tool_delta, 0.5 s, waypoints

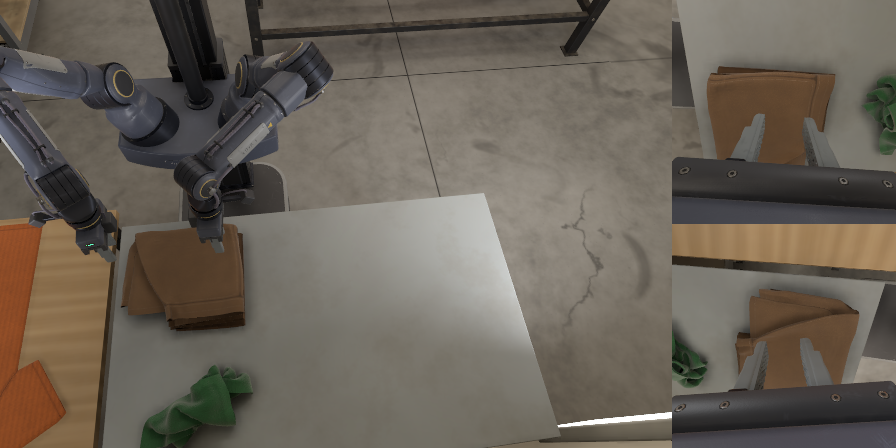R -482 975 409, 2 99 -14, -28 14 95, 34. L -235 974 439, 2 99 -14, 12 -14 -98, 40. Base. Camera 1998, 4 89 45, 100 -4 0

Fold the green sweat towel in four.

R499499500500500500500 L502501501500500500500 B602568500
